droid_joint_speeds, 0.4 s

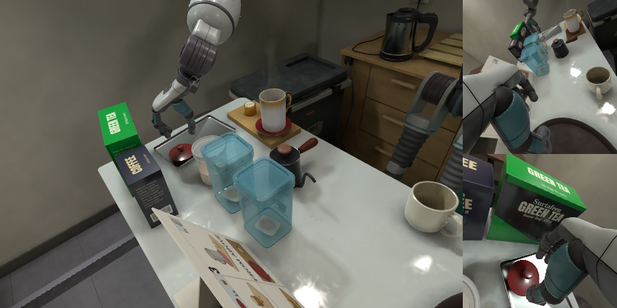R joints 115 58 -121 95 54 -64 92, 765 -456 103, -2 0 -100, 76 -65 -1, 56, tips 21 13 153, 30 90 155, 6 90 155. L joints 71 70 -46 106 105 -76 -39, 612 349 266, 0 1 -100, -34 94 1, 35, tips 23 -20 140, 23 -96 141, 8 -54 93. Torso joints 533. Base. Camera 1008 289 618, -38 -67 -65, -80 58 -14

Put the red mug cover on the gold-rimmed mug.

[-0.04, -0.03, 0.00, -0.08, -0.02, 0.05, -0.01, 0.73, 0.003, 0.048, -0.008, 0.000, -0.028, -0.008, 0.000, -0.015, -0.005, 0.00, -0.01, -0.01, -0.01, 0.00, 0.00, 0.00, 0.70, 0.000, 0.000, 0.000, 0.000, 0.000, 0.000, 0.000, 0.000, 0.000, 0.002, 0.000, 0.000, 0.000]
